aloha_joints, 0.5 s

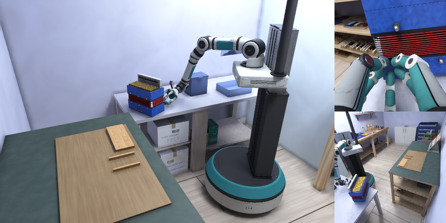R joints 33 85 73 85 78 -7, 652 -89 734, 53 82 -22, 31 -43 -85, 16, tips 0 -16 147, 16 -5 147, 10 13 146, -9 13 146, -15 -5 147. Torso joints 693. Base. Camera 403 1655 1510, 11 -89 -44, -99 -12 -1
[0.572, 1.486, 1.269, 1.489, 1.361, -0.127, 0.10, 0.000, -0.016, 0.147, 0.016, -0.005, 0.147, 0.010, 0.013, 0.146, -0.009, 0.013, 0.146, -0.015, -0.005, 0.147, 0.693, 0.000, 0.000, 0.000]

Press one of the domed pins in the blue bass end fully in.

[0.555, 1.484, 1.272, 1.505, 1.351, -0.127, 0.11, 0.000, -0.017, 0.147, 0.016, -0.005, 0.147, 0.010, 0.014, 0.147, -0.010, 0.013, 0.146, -0.015, -0.005, 0.147, 0.693, 0.000, 0.000, 0.000]
